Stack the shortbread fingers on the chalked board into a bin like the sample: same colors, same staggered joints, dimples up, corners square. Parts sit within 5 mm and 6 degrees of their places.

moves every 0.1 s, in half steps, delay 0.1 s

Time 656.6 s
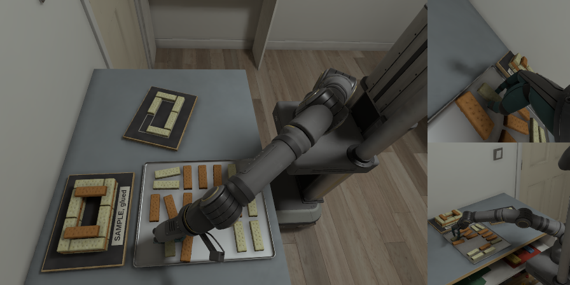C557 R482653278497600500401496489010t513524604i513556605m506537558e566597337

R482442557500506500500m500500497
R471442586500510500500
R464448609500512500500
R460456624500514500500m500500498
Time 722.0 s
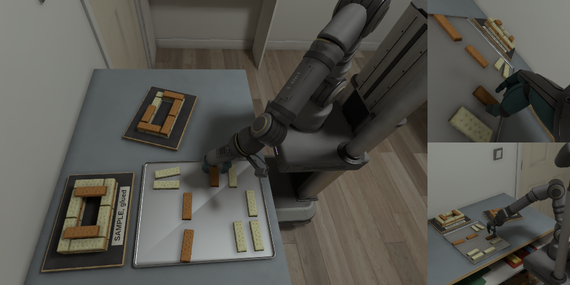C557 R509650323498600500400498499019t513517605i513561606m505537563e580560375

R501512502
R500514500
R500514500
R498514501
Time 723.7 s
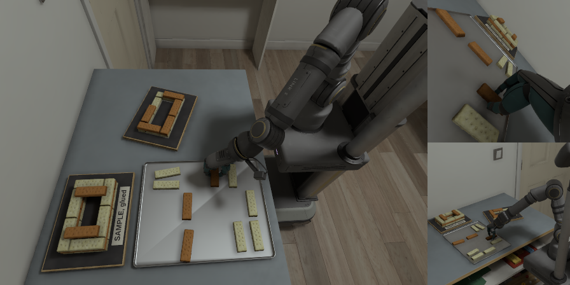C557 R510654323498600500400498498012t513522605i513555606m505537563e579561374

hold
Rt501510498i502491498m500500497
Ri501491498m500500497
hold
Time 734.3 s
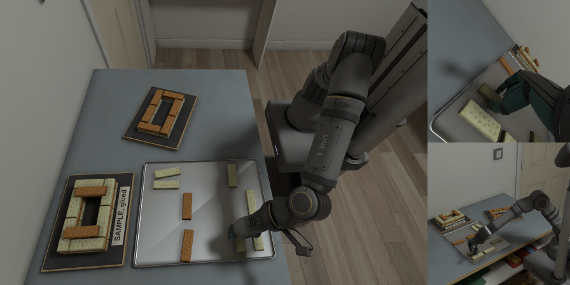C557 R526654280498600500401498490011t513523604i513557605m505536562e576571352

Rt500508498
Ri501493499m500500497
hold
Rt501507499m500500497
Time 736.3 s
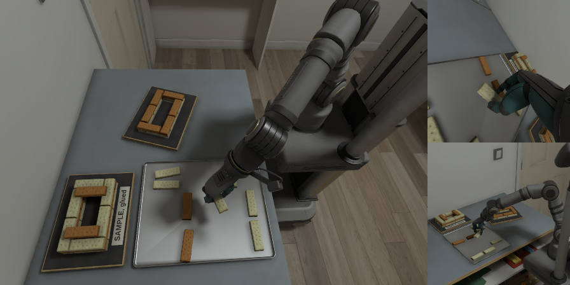C557 R509638302508600504410509457010t513524604i513556605m505538553e575563370

R407474618501446497500
R407478618500446500500
R408484620499446503500
R408488620497446503500
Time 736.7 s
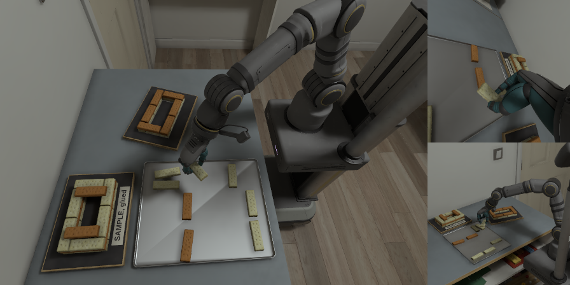C557 R494634321509599507426511433010t513524604i513556605m505538553e570562378

R409494619495446504500e435530561
R409498619492448506500
R411504618490448507500
R415512616488450508500
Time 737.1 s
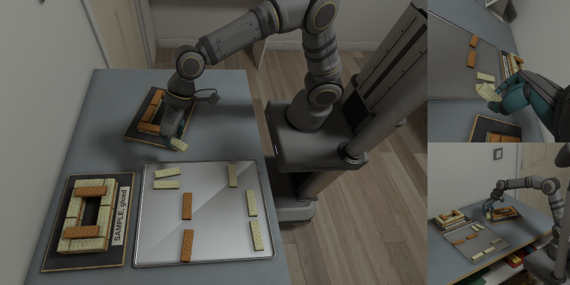C557 R479633339505600507448508415010t513524604i513556605m505538553e561566387

R421520607488454508500
R435530589487462506500
R453538566491472504500
R471536542493482503500
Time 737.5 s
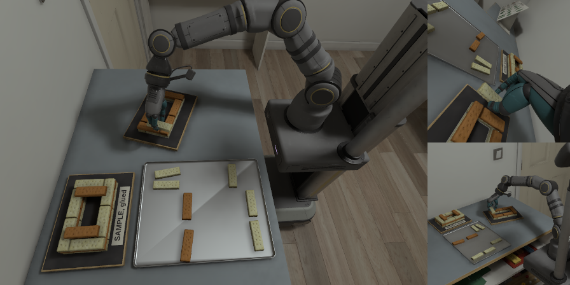C557 R467636355501600500470500404010t513524604i513556605m505538553e548576397

R485524520
hold
R499504503
hold
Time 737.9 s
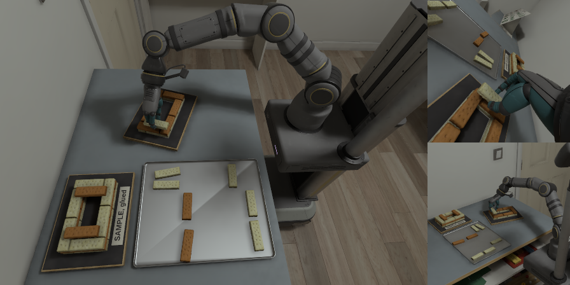C557 R464640358500600498476498403010t513524604i513556605m505538553e544582400

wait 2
R500504500
R500508500
R499512503
R499514503
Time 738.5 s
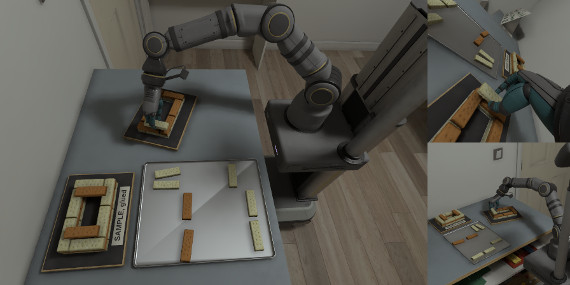C557 R464641358499600498476498403010t513524604i513556605m505538553e544582400

R499514503
R500516500
R500514500t501504499i500496499
R500510500t500501500i500499500
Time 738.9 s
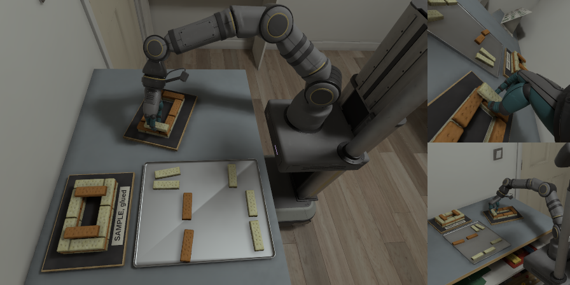C557 R464644359499600498476498403010t513524604i513556605m505538553e543583400

R501506502t500499500i500501500
Rt500499500i501502500
Rt500498500i500502500
R500500500t500497500i500503500
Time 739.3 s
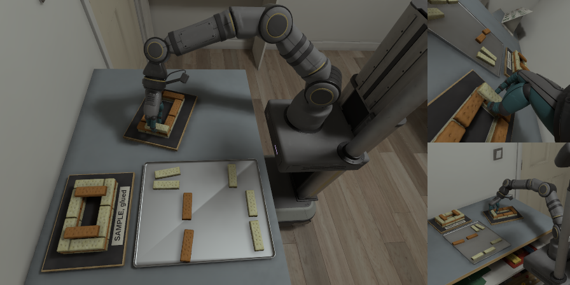C557 R464645359499600498476498403013t513522604i513558605m505538553e543583400

Rt500496500m500500501
Rm500499505
R500498500i500501500m500498506
R500486500t500498500m500499506
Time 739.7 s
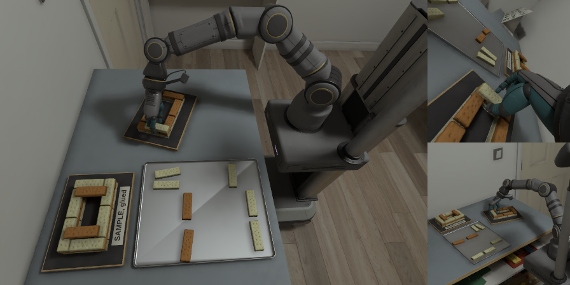C557 R464645359499600498476498403017t513519604i513561605m505537556e543583400

R501472497m500500505
R509458481504506498500
R518448459505514497500
R534450425509526496500
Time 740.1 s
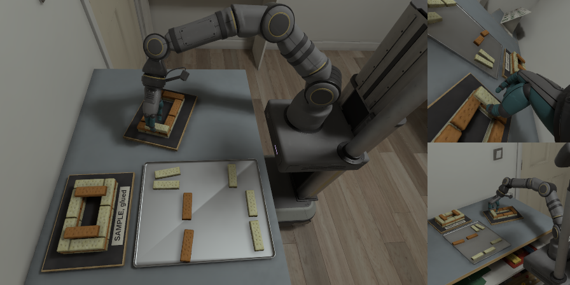C557 R465641357500600499474499403019t513517604i513561605m505536561e544582399

R548456399512534497500
R558468383513542494500
R567478377511544495500
R574488378509546496500
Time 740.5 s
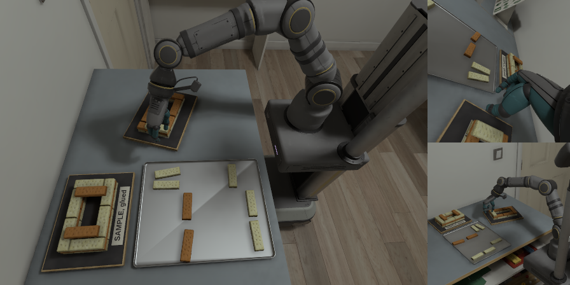C557 R472634342503600505457506410019t513517604i513561605m505536562e551573392

R579494380507548497500
R585498384505548496500
R589502387503548497500
R593506391501548497500
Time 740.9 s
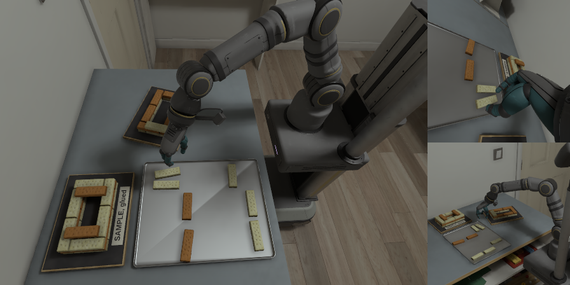C557 R485634323507599508436511424019t513517604i513561605m505536562e561567381

R596508394500548500500
R602512400498548501500
R605514403497548503500m500500501
R610520410496548506500
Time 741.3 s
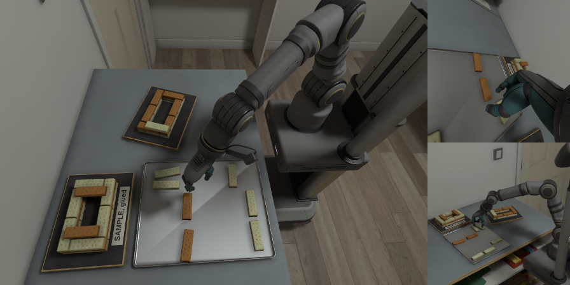C557 R501635306509599507418511444019t513517604i513561605m505536562e569564373

R612524413495548509500
R614528419493548510500
R616532422494546511500
R610538434495542513500
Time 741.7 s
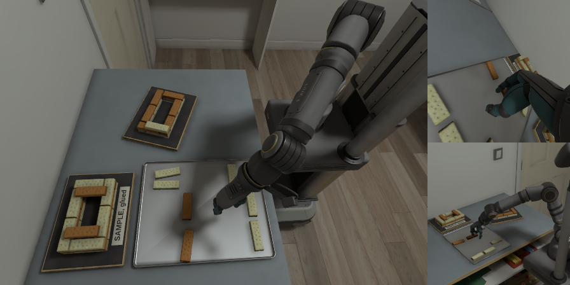C557 R519639292506600503406506466019t513517604i513561605m505536562e576563366

R601544442495538513500
R577546458496530511500
R554544473497520508500
R529534487
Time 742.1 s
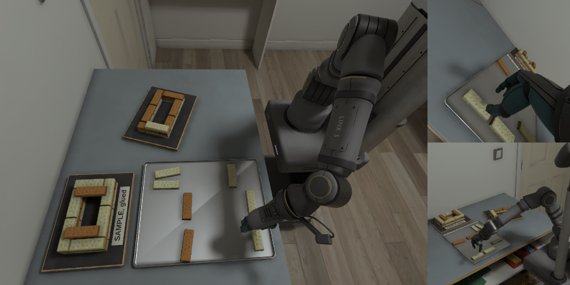C557 R534646282499600500401499485019t513517604i513561605m505536562e581566358

hold
R504508498500502500500
hold
hold
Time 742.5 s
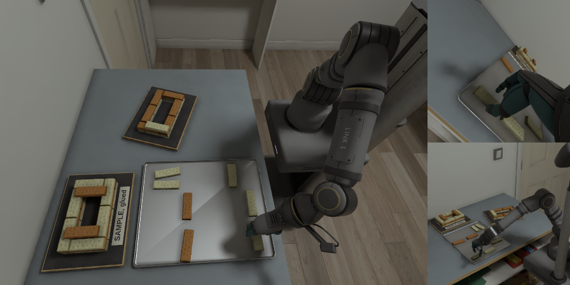C557 R537650281498600500401498489019t513517604i513561605m505536562e581567355

R499498503
R499498503
hold
R499498503
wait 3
R499504503500502500500
R496510502
R498514501
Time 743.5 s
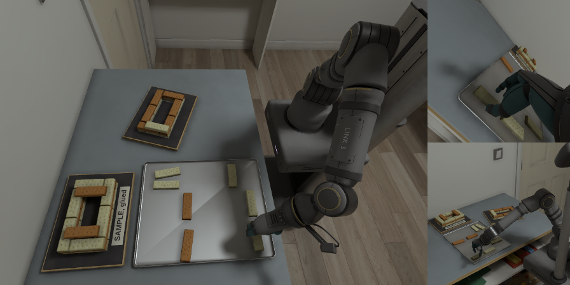C557 R537650281498600500401498489019t513517604i513561605m505536562e581568355

R498514501
R499514503
R499514503
R499512503
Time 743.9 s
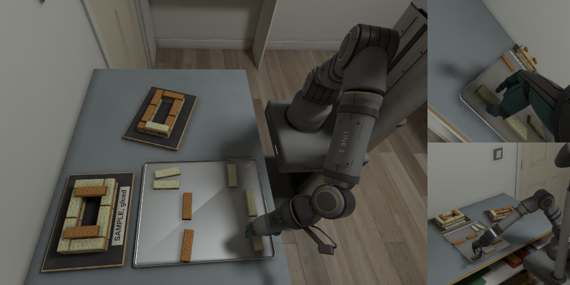C557 R537652281498600500401498490019t513517604i513561605m505536562e581568354

hold
hold
hold
Rt500501500i500498500
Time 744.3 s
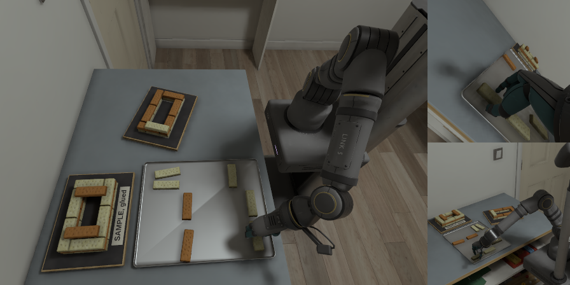C557 R537654281498600500401498490019t513517604i513561605m505536562e581569353

Rt500505500i500494500
hold
Rt500504500i500494500
Rt500504500i500494500
Rt500501500i500498499
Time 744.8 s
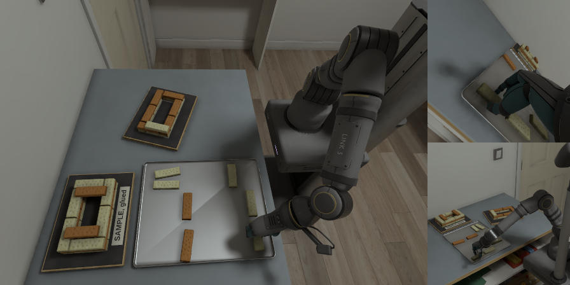C557 R537654281498600500401498490012t513521604i513556606m505536562e581569353

Rt500504499i500495498m500500499
Rt500508498i501492497m500500497
hold
Rm500500497
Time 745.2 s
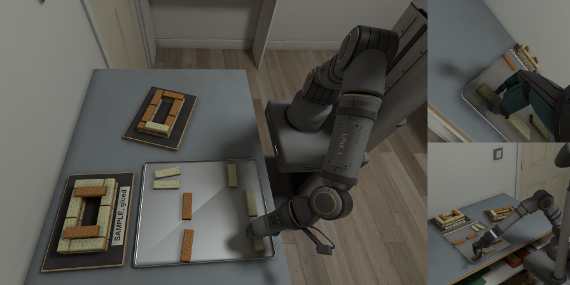C557 R537654281498600500401498490011t513522604i513554605m505536561e581569353

Rt501508498m500500497
hold
Rm500500497
hold
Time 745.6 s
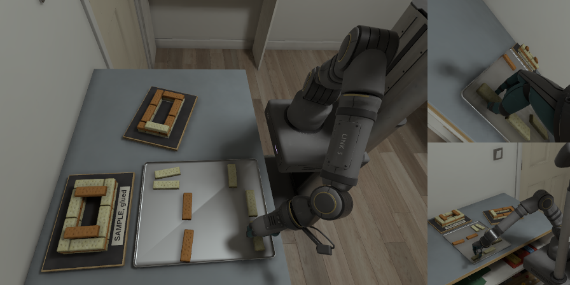C557 R537654281498600500401498490011t513522604i513554605m505536557e581569353

hold
R498496501i501492498m500500498
R498490501
R497480503
R494470507m500501498
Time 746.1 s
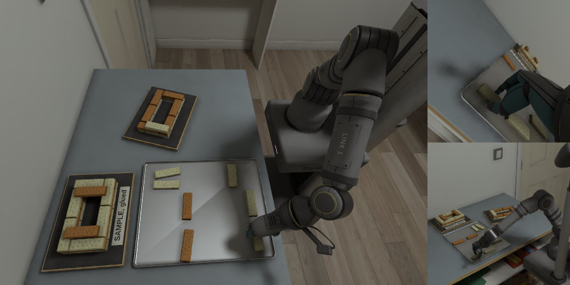C557 R537653281498600500401498490011t513522604i513554605m506536554e581569353

R477458517500502500500
R456446533500506500500
R428442555500508500500
R408444573500510500500
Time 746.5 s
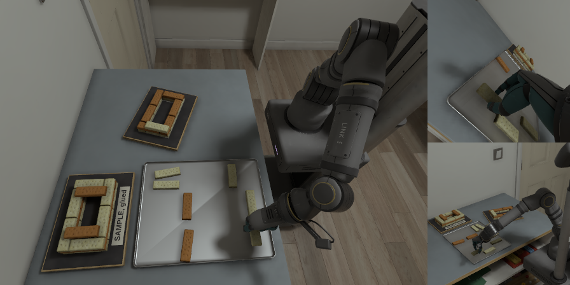C557 R533647284498600500400498491011t513522604i513554605m506537553e581567356

R397450587500510500500
R394456595500510500500
R395464601500510500500
R397470607500512500500
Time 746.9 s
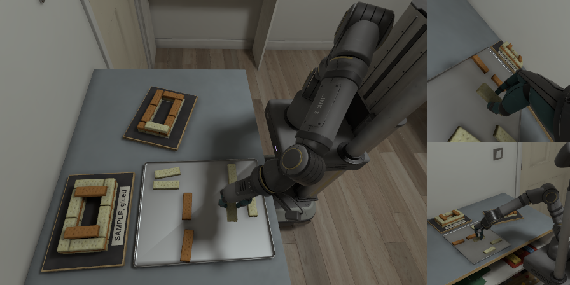C557 R517639297498600500400498497011t513522604i513554605m506537553e580564364

R401472610500512500500
R403476615500512500500
R408480620500512500500
R414484623500512500500
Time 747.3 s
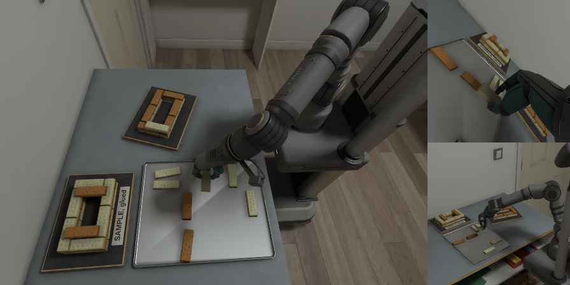C557 R501635315498600500400498503011t513522604i513554605m506537553e578562370

R417488626500512500500
R423490630501512502500
R427494633501512502500
R432498635500512500500
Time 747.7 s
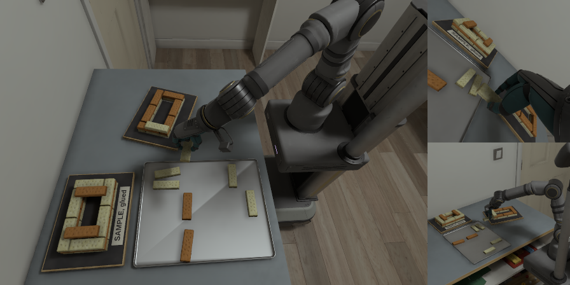C557 R488633334498600501400498510011t513522604i513554605m506537553e577561375

R438504639500512500500
R445510638500512500500
R452518630501510502500
R460526615501510502500
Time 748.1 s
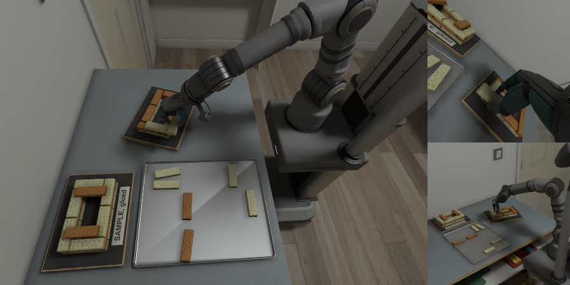C557 R478634356499600500401499516011t513522604i513554605m506537553e575561378

R472534588
R482536561500506500500
R489526534
R494516516
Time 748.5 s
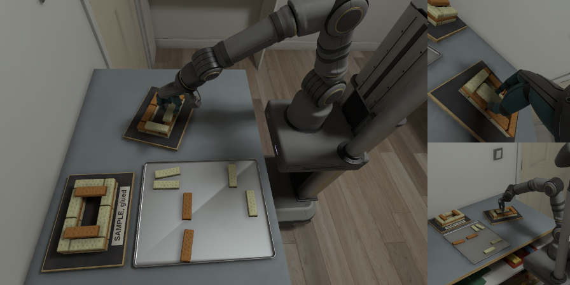C557 R473639370498600501402498520011t513522604i513554605m506537553e572562380

hold
R499502503
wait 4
R500500500
hold
hold
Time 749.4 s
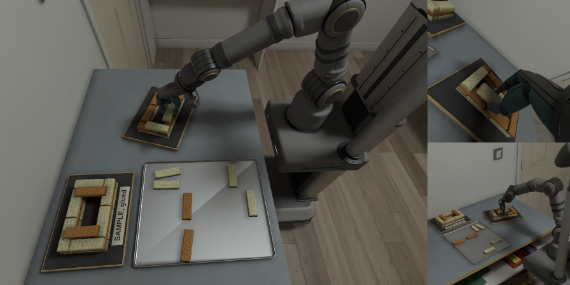C557 R473640371498600501402498520011t513522604i513554605m506537553e571562380

R500500500
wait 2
R500502500t499508498
R500506500498502501500
R500510500
R500514500500504500500
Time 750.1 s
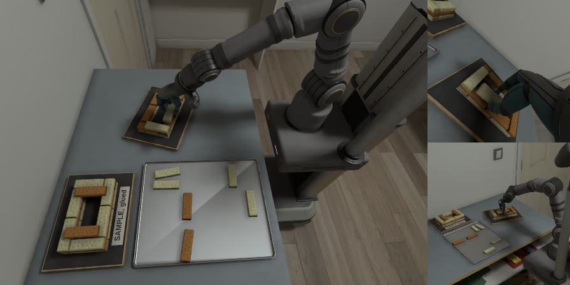C557 R473641370498600501402498521011t512522604i513555605m506537553e570562380

R499514498500504500500
R498514496
R498514496
R499512498t501504499i501496499
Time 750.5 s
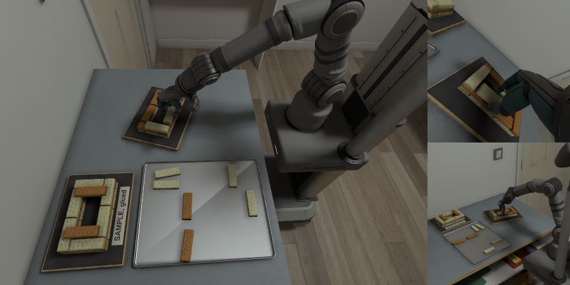C557 R473643370498600501403498522011t511523604i513555605m506537553e570563379

R499510498t501500500i500499500
Rt500499500i500501500
Rt500499500i500502500
Rt500498500i500502500
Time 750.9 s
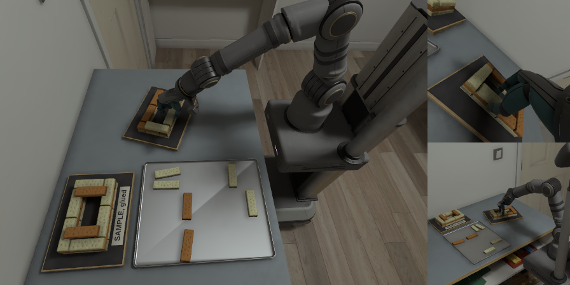C557 R473645369498600501403498523013t512521604i513556605m506537553e569563378

Rt500497500i500503500
Ri500504500m500500501
Rm500499505
R499498503t501499500m500498506
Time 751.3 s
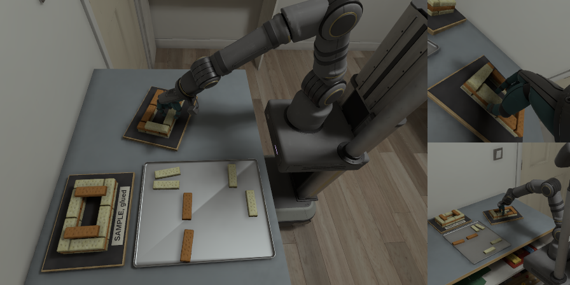C557 R473645369498600501403498523017t512519604i513559605m506537553e569563378

R498486501m500499506
R501470497m500500505
R508454479500498500500
R518446454500496500500m500501502
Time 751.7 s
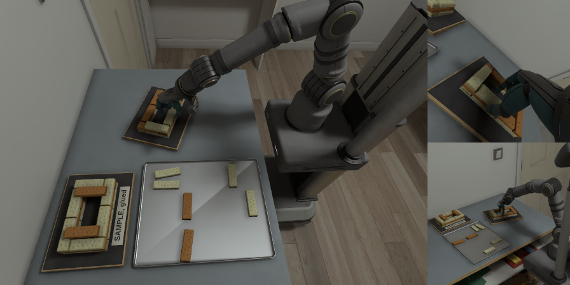C557 R473643369498600501403498523018t512518604i513561605m506536560e569563379

R533450423499492498500
R545460398499490498500
R557472384500488500500
R566482380500488500500
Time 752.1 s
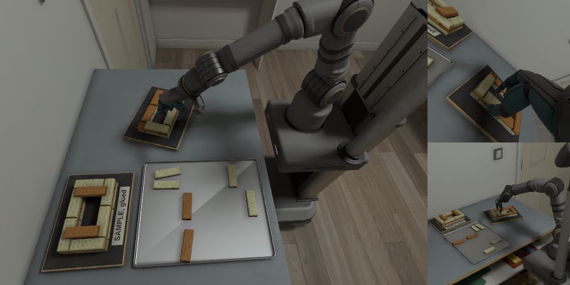C557 R477635359498600500402498519018t512518604i513561605m506537562e574561379

R573490381500488500500
R578498383500488500500
R584504386500486500500
R591510392499486498500
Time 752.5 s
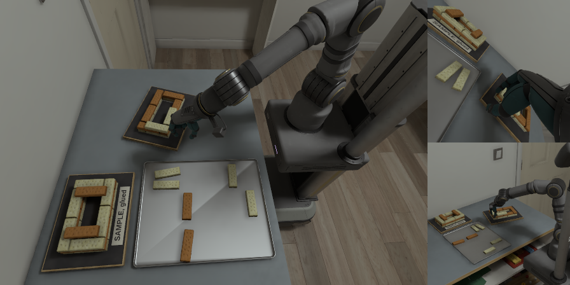C557 R488633340498600500401498513018t512518604i513561605m506537562e579560377

R596514398499486498500
R601516403499488498500
R604522410500488500500
R608526415500488500500
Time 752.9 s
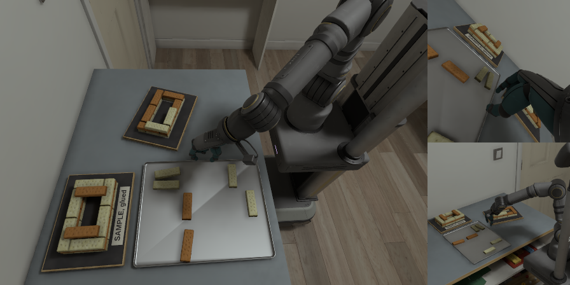C557 R503635323498600500400498505018t512518604i513561605m506537562e582560376

R612532422500488500500
R613536430499488498500
R607544440499488498500
R595548452499490498500
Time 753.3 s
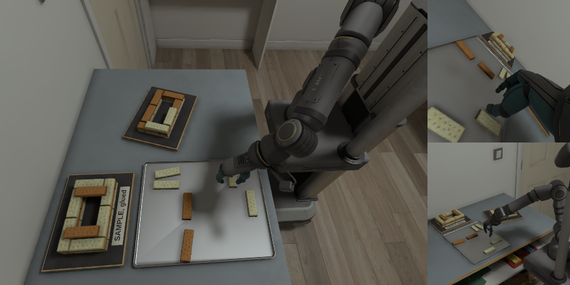C557 R521640310498600500400498499018t512518604i513561605m506537562e584560374

R570550466
R547546478500496500500
R524532489
R510516498500498500500
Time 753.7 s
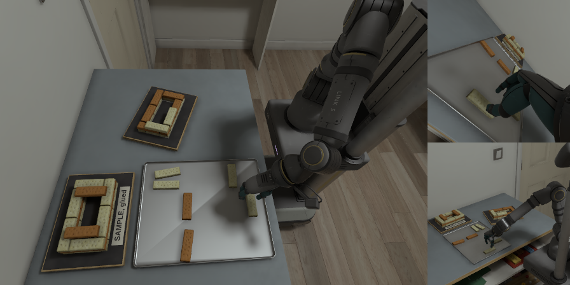C557 R534648303498600500400498495018t512518604i513561605m506537562e585560370

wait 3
R498500501
hold
R498502501
R498506501
